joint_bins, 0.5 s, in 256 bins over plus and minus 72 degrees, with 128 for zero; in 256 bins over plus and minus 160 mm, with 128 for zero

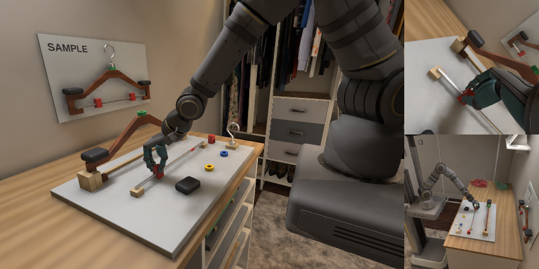R joints -43 33 -26 115 2 -1 21, 512 142 894, 1 0 -100, 100 4 1, 11, tips 14 27 104, 18 51 105, 2 50 105. Torso joints 580. Base. Camera 163 520 1166, 45 -83 -33, -88 -48 0

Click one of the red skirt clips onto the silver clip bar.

129 130 129 127 128 127 128 1 128 128 128 128 128 128 128 129 129 127 128 128 128
